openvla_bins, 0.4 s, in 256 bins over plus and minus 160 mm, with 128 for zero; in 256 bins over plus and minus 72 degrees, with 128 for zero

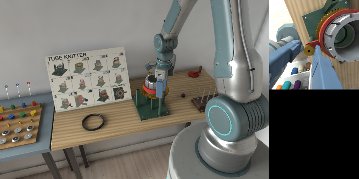R 132 6 945, 3 81 59, 36 -56 75, 33. Base. Camera 727, -3 -80 -60

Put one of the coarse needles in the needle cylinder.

134 104 113 128 127 127 95 128 128 128
